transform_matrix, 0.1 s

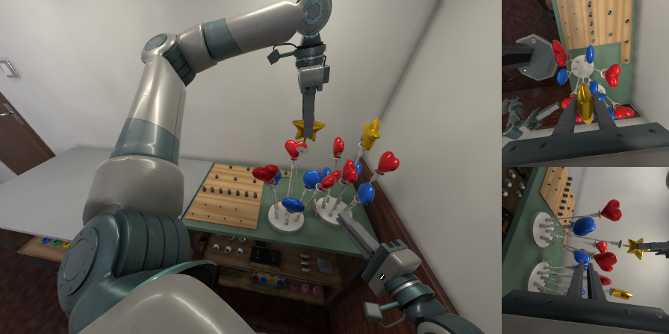R 499 86 240, 52 84 -12, 6 10 99, 9. L 555 280 432, 10 -14 -98, 81 59 -1, 36. Base. Head 46 38. Camera 113 63 650, 54 57 -62, 72 -69 0
right matrix: -0.851 0.064 0.522 0.499 0.526 0.100 0.845 0.086 0.002 0.993 -0.119 0.240; gripper: 0.009
left matrix: -0.585 0.805 0.099 0.555 0.792 0.593 -0.145 0.280 -0.175 -0.007 -0.985 0.432; gripper: 0.036
base: 0.000 0.000 0.000
head: 0.806 0.663

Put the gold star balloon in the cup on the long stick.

right matrix: -0.850 0.065 0.522 0.499 0.526 0.101 0.844 0.086 0.002 0.993 -0.120 0.240; gripper: 0.010
left matrix: -0.584 0.806 0.091 0.553 0.792 0.591 -0.151 0.279 -0.175 -0.016 -0.984 0.425; gripper: 0.035
head: 0.803 0.663
